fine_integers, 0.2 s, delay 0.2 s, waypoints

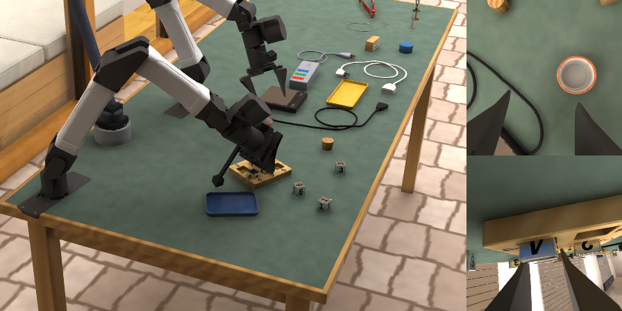R 456 51 30, 27 74 -62, -94 34 -1, 37. L 330 300 98, 42 -14 -90, -71 -67 -23, 75. Camera 1234 -1470 1047, -43 75 -50, 86 51 3
45571,5095,2999,-13390,19002,6385,3700,33034,29959,9754,-27300,12581,-6979,7500

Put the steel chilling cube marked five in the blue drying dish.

45432,5238,2998,-13416,19105,6383,1406,33034,29955,9753,-27300,12582,-6979,7500
